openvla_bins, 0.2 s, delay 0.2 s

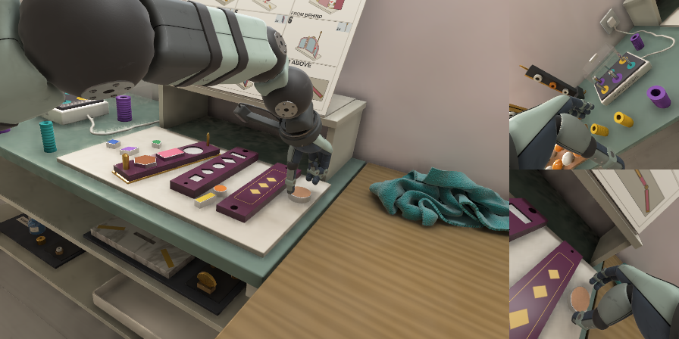R 85 23 646, -10 90 43, 69 -26 68, 50, tips 13 8 105, 20 71 105, 5 71 105, -8 34 55. L -693 -261 775, -9 90 43, -34 38 -86, 81, tips 13 10 103, 18 -89 104, 3 -89 105, -11 -90 102. Base. Camera 1096, 9 -90 -43

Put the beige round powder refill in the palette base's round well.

127 134 132 128 128 128 159 128 128 128 128 127 128 128 127 128 128 128 128 128 128 128 128 128 128 255 128 128 128 128 128 128 128 128 128 128 128 128 128 128 128
